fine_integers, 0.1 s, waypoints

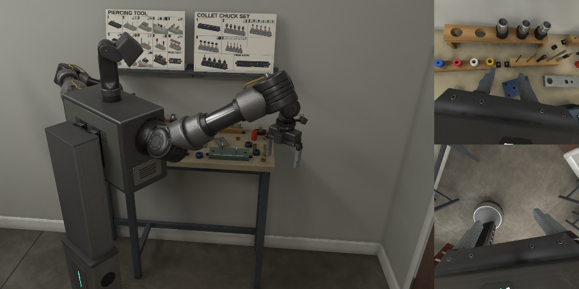R 453 -443 317, 0 0 -100, 0 -100 0, 110. L 552 546 123, 61 26 -75, 38 -92 0, 47. Base. Camera -645 -1126 1032, 65 60 -46, 68 -73 1
45286,-44260,31660,-31415,6,-5,11000,55250,54592,12333,-27573,-5485,-10509,4679,0,0,0

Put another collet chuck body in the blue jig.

45269,-44182,31686,-31417,10,0,11000,60323,57947,13333,-27514,-5553,-10457,4679,0,0,1
